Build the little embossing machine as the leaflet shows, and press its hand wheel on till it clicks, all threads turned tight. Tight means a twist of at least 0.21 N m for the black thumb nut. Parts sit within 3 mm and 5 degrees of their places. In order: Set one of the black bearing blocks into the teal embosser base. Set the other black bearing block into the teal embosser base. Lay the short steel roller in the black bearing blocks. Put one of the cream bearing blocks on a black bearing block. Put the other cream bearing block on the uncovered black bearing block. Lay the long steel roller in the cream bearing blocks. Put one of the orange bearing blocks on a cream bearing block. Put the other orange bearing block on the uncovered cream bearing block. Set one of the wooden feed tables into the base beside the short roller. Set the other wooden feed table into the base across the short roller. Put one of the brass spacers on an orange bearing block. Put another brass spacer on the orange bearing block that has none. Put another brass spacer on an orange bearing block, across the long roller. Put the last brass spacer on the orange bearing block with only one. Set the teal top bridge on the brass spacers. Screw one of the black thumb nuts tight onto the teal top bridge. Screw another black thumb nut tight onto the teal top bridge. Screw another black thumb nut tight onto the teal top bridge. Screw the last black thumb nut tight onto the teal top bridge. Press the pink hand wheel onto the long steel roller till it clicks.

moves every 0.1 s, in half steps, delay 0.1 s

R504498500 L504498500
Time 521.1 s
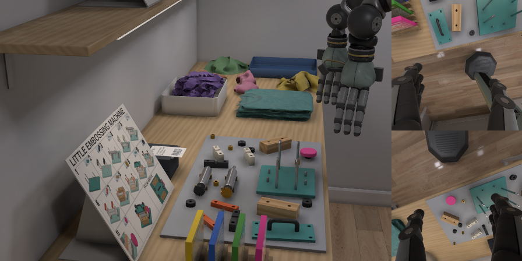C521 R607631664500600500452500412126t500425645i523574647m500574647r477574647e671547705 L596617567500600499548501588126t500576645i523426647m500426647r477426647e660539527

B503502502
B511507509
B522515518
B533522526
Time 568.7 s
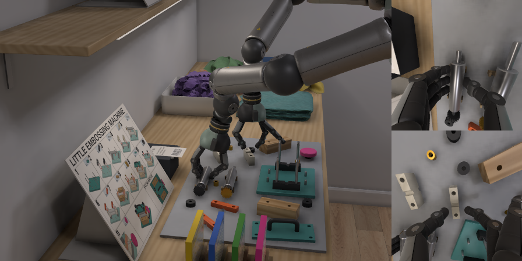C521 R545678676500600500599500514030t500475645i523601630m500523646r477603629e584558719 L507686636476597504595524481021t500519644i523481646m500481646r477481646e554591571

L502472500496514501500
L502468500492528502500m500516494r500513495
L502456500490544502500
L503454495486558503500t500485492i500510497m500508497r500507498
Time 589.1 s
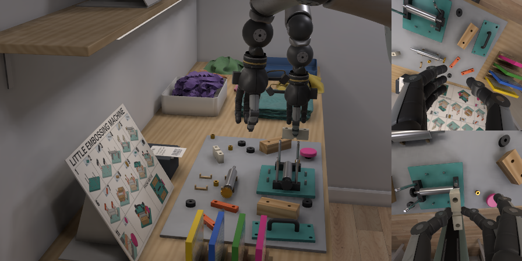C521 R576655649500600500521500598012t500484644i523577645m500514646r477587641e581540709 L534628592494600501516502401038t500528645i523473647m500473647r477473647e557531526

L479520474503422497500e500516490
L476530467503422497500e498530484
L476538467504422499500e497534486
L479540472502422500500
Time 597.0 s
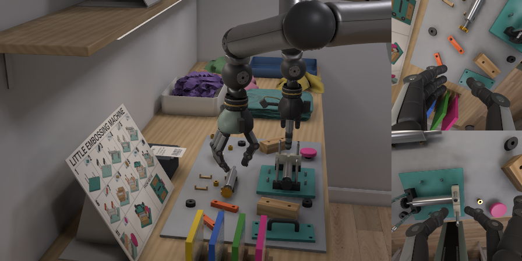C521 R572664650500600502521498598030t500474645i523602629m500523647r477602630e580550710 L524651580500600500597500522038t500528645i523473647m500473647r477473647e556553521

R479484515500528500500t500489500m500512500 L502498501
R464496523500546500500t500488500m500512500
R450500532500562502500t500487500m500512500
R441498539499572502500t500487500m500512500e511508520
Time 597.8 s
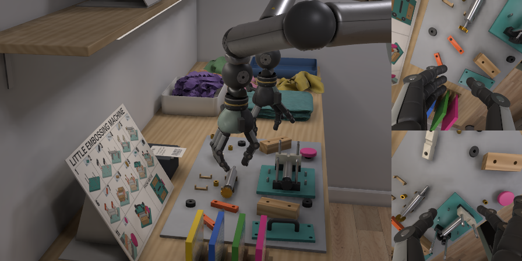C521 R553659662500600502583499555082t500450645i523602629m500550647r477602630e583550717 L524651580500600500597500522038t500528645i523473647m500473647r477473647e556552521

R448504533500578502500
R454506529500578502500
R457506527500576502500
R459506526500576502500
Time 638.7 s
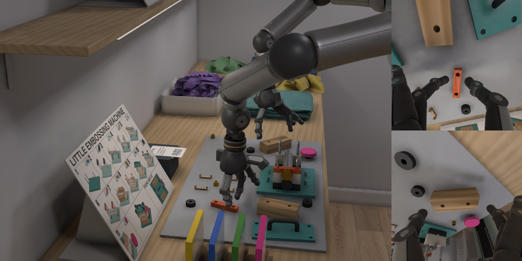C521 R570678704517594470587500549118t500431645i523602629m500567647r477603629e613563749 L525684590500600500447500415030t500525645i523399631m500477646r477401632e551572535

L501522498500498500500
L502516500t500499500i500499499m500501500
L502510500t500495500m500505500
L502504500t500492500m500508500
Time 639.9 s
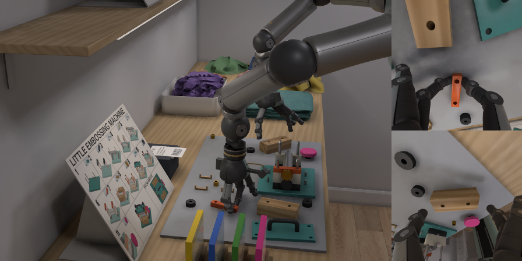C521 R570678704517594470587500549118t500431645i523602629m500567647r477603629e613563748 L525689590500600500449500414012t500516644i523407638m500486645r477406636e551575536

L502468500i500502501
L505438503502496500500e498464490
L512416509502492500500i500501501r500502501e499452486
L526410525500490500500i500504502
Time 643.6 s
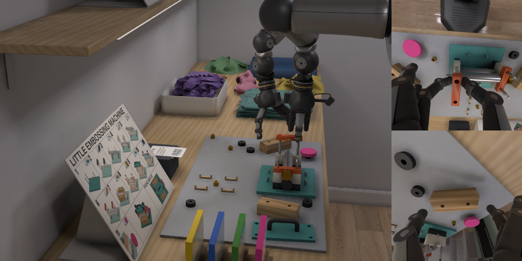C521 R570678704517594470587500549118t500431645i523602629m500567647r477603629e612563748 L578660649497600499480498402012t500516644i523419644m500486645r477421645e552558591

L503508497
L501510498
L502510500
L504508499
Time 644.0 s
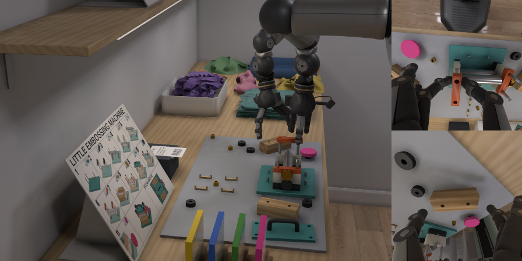C521 R570678704517594470587500549118t500431645i523602629m500567647r477603629e612563748 L579662649497600499480499402012t500516644i523419644m500486645r477421645e552559591

L503506497
hold
hold
hold
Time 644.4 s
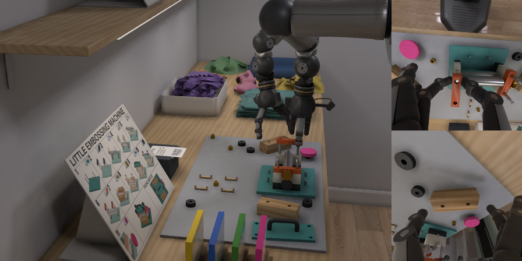C521 R570678704517594470587500549118t500431645i523602629m500567647r477603629e612563748 L579664649497600499480499402012t500516644i523419644m500486645r477421645e552561591

L501506498
L501514498
L503524497
L503530497
L503526497
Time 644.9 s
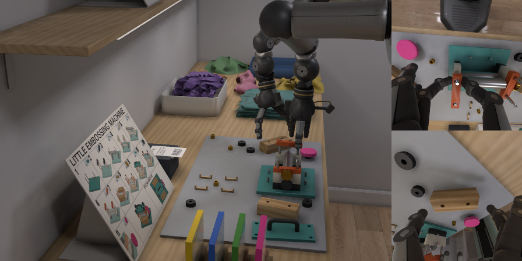C521 R570678704517594470587500549118t500431645i523602629m500567647r477603629e612563748 L579666649497600499480499402012t500516644i523419644m500486645r477421645e552563592

L503518497
L503520497
L503520497
L503516497
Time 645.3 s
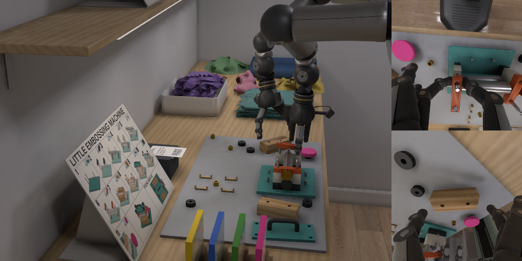C521 R570678704517594470587500549118t500431645i523602629m500567647r477603629e612563748 L579670649496600499480499402012t500516644i523419644m500487645r477421645e553565592

Li500501500m500517494r500501500
hold
hold
L503506497t500486495i500502501
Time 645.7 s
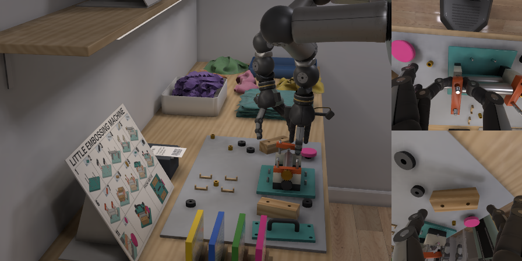C521 R570678704517594470587500549118t500431645i523602629m500567647r477603629e612563748 L579671649496600499480499402012t500517644i523420644m500487644r477422645e553566592

L503500497
L506488499t500487495m500516493
L507486496
L503498497
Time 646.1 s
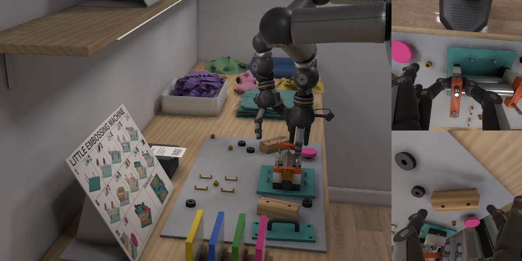C521 R569678704517594470587500549118t500431645i523602629m500567647r477603629e613563748 L579672648497600499480498402007t500514644i523422645m500489645r477423645e553566592

Lm500518492
Lt500487495m500518492
hold
hold
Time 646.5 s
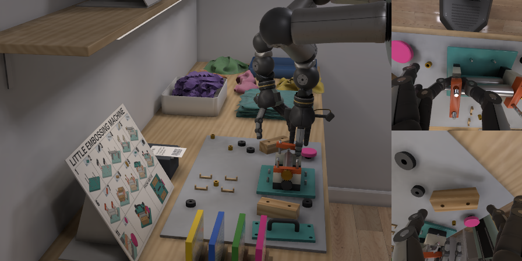C521 R570677704517594470587500549118t500431645i523602629m500567647r477603629e613562748 L579672648496600499480498402006t500513643i523422645m500489645r477423645e553567592

hold
L504492499
L504490499
L504496499
L504500499
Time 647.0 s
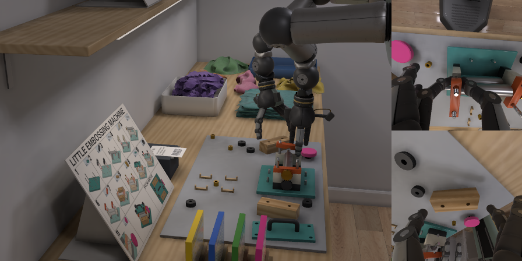C521 R570678704517594470587500549118t500431645i523602629m500567647r477603629e613563748 L579672648497600499480498402006t500513644i523422645m500489646r477423645e553566592

Lt500489495m500516493
Lm500515493
Lm500514493
Lt500490496m500514494
Lt500492497m500510496
R498504500 Lt500497499m500504499
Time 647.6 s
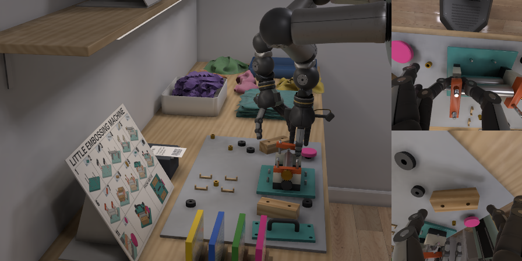C521 R570678704517594470587500549118t500431645i523602629m500567647r477603629e613563748 L579672648497600499480499402006t500513644i523422645m500490646r477423645e553567592

R495510503 Lt500501500m500499500
R495520503
R494526501 L501500498t500501500
R498524500 Lm500499500
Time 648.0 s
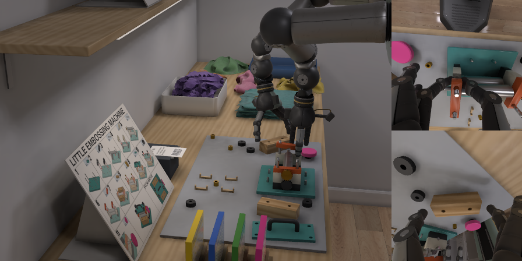C521 R568681705517594470587500549118t500431645i523602629m500567647r477603629e611564747 L579672648497600499480499402009t500515645i523422645m500488646r477423645e553567592

R502518500t500501500m500499500 L501496498t500503500m500497500
R503512497t500505500m500495500 L501484498t500507500i500492496m500492500r500492496
R501506498t500508500m500492500 L501468498t500510500i500486492m500491500r500484491
R500502498t500508500 L501452496t500510500i500483489m500493500r500483491
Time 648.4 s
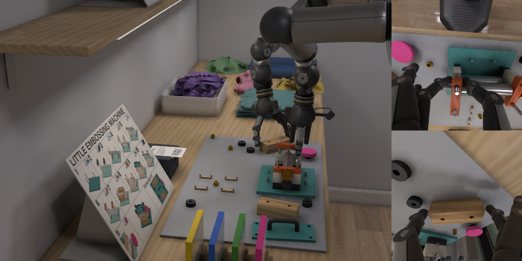C521 R568685705517594470587500549112t500434645i523602629m500564647r477603629e610567746 L579670648497600499480499402018t500519645i523419644m500483646r477419643e553566592

Rt500506501i500499501m500489502r500498502 L501446496t500504500i500487491r500484489e497452503
Rt500517503i500496503m500472502r500495505e495502497 L501458496i500489492r500489492e501448506
Rt500529501i500494505m500453497r500494505 L501470498t500498500i500492494r500493494e503462505
Rt500532500i500494505m500451495r500494505 L501486498e503484503
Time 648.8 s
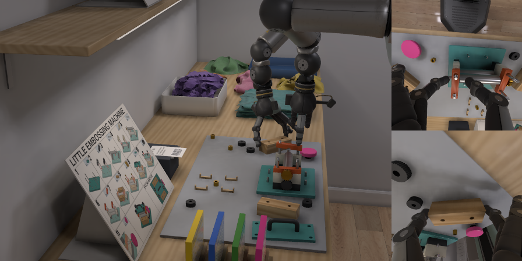C521 R568685705517594470587500549102t500438646i523600631m500558648r477600631e609567746 L579660648496600499480499402029t500525645i523402633m500478646r477400632e552557592

Rt500535499i500494505m500450493r500494505 Li500497497r500499499
Ri500494505m500449493r500494505
Ri500493505r500493505
Rt500532499m500450494 L501498498i500499499r500496497
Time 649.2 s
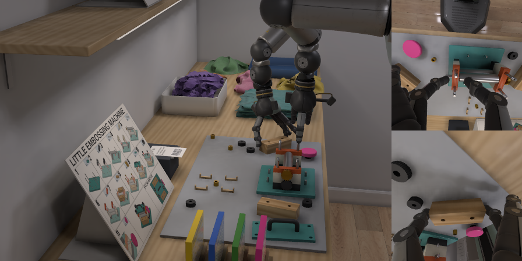C521 R568685705517594470587500549101t500440646i523593637m500559647r477593637e610567746 L579659648497600499480499402028t500524645i523398630m500478646r477400632e552555592

Rt500531499m500451494 Li500499500
R503496497t500529499i500497502m500454495r500497502 L501496496t500502500m500498500r500498498
R503484497t500529500i500496502m500455496r500496502 L497490486498504500500t500506500m500494500
R501468496500498500500t500528500m500457496 L492484473496510501500t500509500m500491500
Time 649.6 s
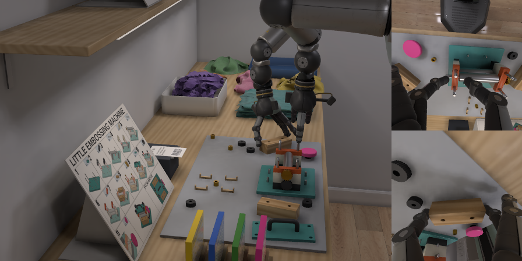C521 R568685705517594470587500549101t500440645i523588640m500558647r477588640e610567746 L579659648497600499480499402029t500524645i523397629m500477646r477397629e552554591

R494440491500488502500t500527500m500458496 L485484452498512500500t500511500m500489500
R486420485502476501500t500526501i500496502m500459497r500497502 L479488435498516500500t500512500m500488500
R470428468502470501500i500496502m500460497r500496502 L479492435492534502500t500513500m500488500
R454450451502470501500t500525501i500496502 L480494441488552501500t500513500m500488500
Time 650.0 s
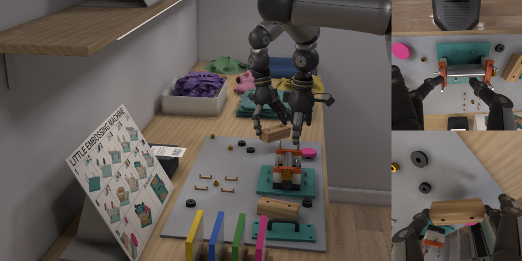C521 R566672703519594473581500559101t500440645i523584643m500559647r477584643e609560746 L575656637496600497468496405053t500536645i523397629m500465646r477397629e550551583

R444474435502472501500t500528500i500497501m500456496r500499500 L475496436484564500500t500513500m500488500e496468476
R444490421502472500500t500533500i500497501m500451494r500498500 L471498421482572500500t500513500m500488500e497466468
R456498408502472500500t500534499i500497501m500450493r500498501 L466498407481572498500t500513500m500488500e496468456
R469498403502472501500r500497501 L464500400481570496500t500513500m500488500e496472450
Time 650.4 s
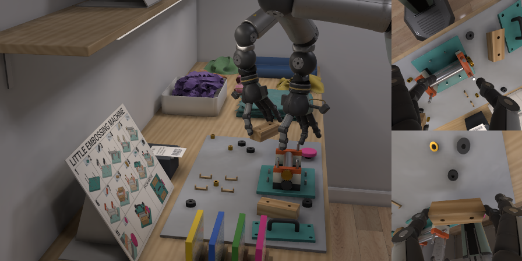C521 R554668689524595479566500575101t500439645i523579644m500558647r477580644e595557734 L569656622492599489427487433081t500550645i523397629m500451647r477397629e549545577

R482496399500468500500 L467506403480572492500t500513500m500488500
R488496396500468500500 L472512416479572491500t500512500m500488500
R488498398500468500500 L477514436482564492500t500510500
R491500401500468498500e455500396 L482518451482556494500t500508500
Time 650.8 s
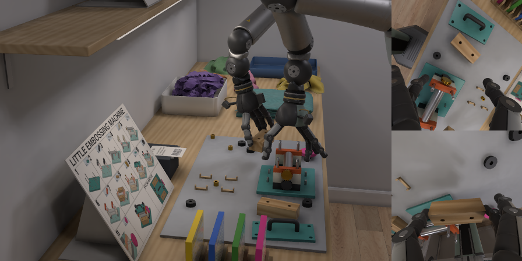C521 R550668669528595485549499587101t500439645i523578645m500558647r477578645e582558716 L562657604490598481404486476107t500562645i523397629m500438647r477397629e548541567

R493498411498468499500 L484532450484550493500t500504500
R494496421498468499500 L481548445486546491500t500501500e492544475
R496498433500478498500 L485558454486542491500e490556482
R498498441500488498500 L490562467486540491500e493554506
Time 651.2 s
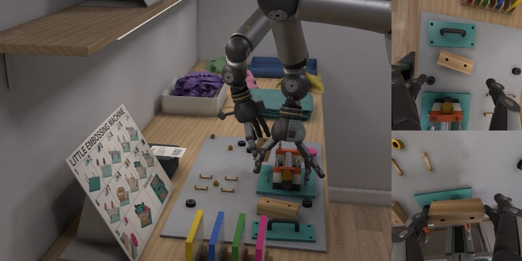C521 R548668648533594492524500597101t500439645i523578645m500558647r477578645e575557695 L557666591487596473402493520117t500569645i523397629m500433647r477397629e547545564

R500498457 L497550486490532494500e496554509
R502500473 L501534498493522496500e497552497
R500498484 L502518501496512499500
R502498489 L504512501498508499500
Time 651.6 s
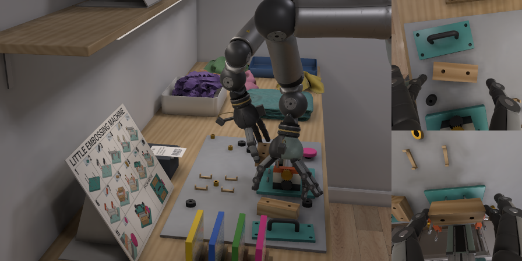C521 R547668639534594493521500598101t500439645i523578645m500558647r477578645e573558685 L556676588486594469409500541117t500569645i523397629m500433647r477397629e546556564

L502506501
hold
hold
hold
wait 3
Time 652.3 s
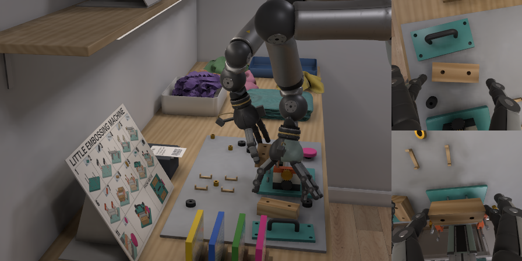C521 R547668638533594493521500598101t500439645i523578645m500558647r477578645e573559684 L556678588485594469410500543117t500569645i523397629m500433647r477397629e546558565

R505498503
hold
hold
R502498501
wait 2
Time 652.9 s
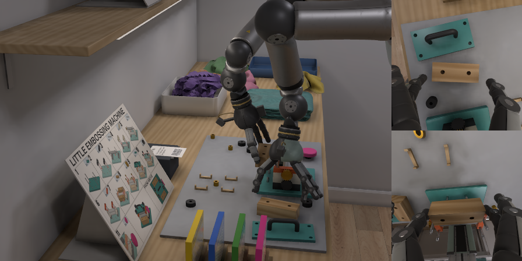C521 R547668638533594493521500598101t500439645i523578645m500558647r477578645e573559685 L556678588485594469410500543117t500569645i523397629m500433647r477397629e546558565

R506508501
R512518499500500498500
R518528498499500496500
R518534496499500496500
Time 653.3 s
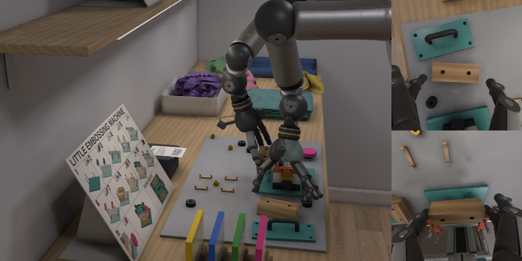C521 R549671638535594493521500598101t500439645i523578645m500558647r477578645e573560684 L556678588485594469410500543117t500569645i523397629m500433647r477397629e546558565

R516532496499500496500
R512522499
R506510501
R504502501
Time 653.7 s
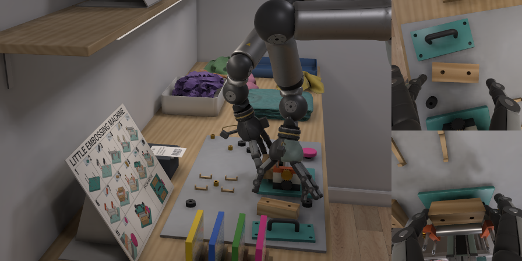C521 R551677637537593492521500598101t500439645i523578645m500558647r477578645e573565683 L556678588485594469410500543117t500569645i523397629m500433647r477397629e546558565

hold
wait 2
R502500501
R502504501
R502508500
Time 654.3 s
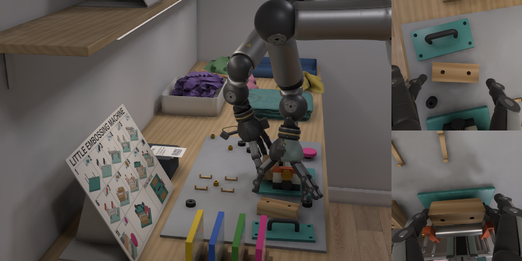C521 R551678637537593492521500598101t500439645i523578645m500558647r477578645e573566683 L556678588485594469410500543117t500569645i523397629m500433647r477397629e546558565

R502508500
R504508501
R504508501
R502508501
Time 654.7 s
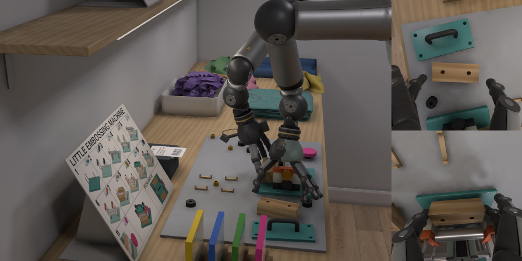C521 R551680637537593492521500598101t500439645i523578645m500558647r477578645e573567682 L556678588485594469410500543117t500569645i523397629m500433647r477397629e546558565

R502508500
R502506500
R502504501
hold
